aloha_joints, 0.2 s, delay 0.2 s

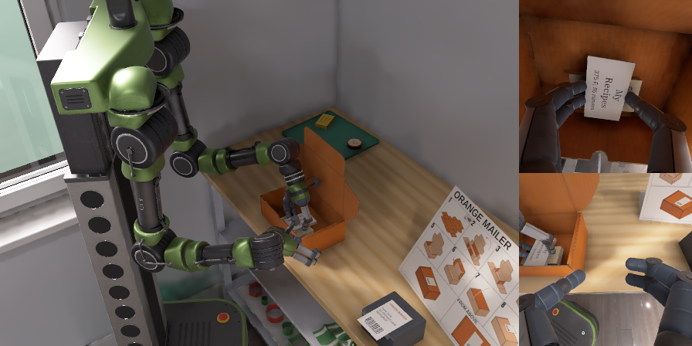R joints 24 -12 125 65 -111 41, 454 -188 119, 66 40 -64, 53 -85 2, 51, tips 0 -35 131, 12 33 132, -12 33 132. L joints -23 -2 114 23 -81 144, 442 21 37, -1 2 -100, 47 -88 -2, 53, tips 0 36 145, 12 -34 146, -12 -35 147. Torso joints 601. Base. Camera 355 -1387 1296, -1 80 -60, 100 -3 -6
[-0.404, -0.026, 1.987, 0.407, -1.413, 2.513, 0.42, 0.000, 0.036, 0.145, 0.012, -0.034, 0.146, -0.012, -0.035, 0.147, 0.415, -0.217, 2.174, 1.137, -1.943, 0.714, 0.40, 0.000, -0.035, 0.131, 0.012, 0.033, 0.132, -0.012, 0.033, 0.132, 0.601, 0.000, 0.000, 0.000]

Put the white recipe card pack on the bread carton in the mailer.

[-0.410, -0.007, 2.036, 0.397, -1.480, 2.546, 0.49, 0.000, 0.041, 0.144, 0.012, -0.039, 0.147, -0.012, -0.040, 0.147, 0.416, -0.217, 2.175, 1.137, -1.944, 0.714, 0.40, 0.000, -0.034, 0.131, 0.012, 0.033, 0.132, -0.012, 0.034, 0.131, 0.601, 0.000, 0.000, 0.000]
